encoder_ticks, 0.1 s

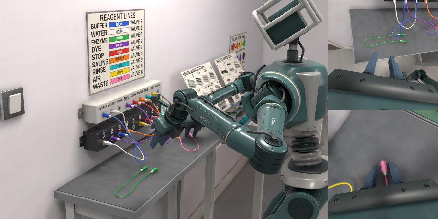R joints 73 38 -95 103 42 -91 114, 508 -221 866, 40 -37 -84, -69 -72 -1, 31. L joints 129 111 -114 130 87 -72 2, 367 395 1041, 55 -21 -81, -34 -94 1, 30. Torso joints 408. Base. Camera -234 1564 1516, 43 -86 -26, -90 -45 1
2875,2485,972,3223,2526,1013,3343,31,3511,3314,753,3532,3042,1226,2069,30,408,0,0,2048

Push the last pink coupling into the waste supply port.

2875,2485,972,3223,2527,1013,3343,0,3511,3314,753,3531,3042,1226,2069,30,408,0,0,2048
